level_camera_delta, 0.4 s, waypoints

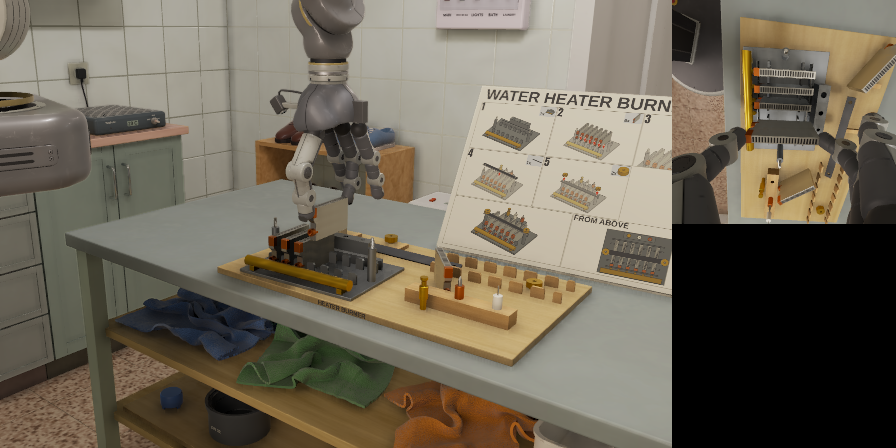R -9 254 1000, 1 100 1, 56 -1 83, 87, tips 0 -58 176, 30 102 174, 0 52 178, -30 96 176. Base. Camera 389, 0 28 96, 100 -1 0

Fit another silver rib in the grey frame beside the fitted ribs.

R500509499501501500485t500513499i500506495m500481498r500500500 B500500500
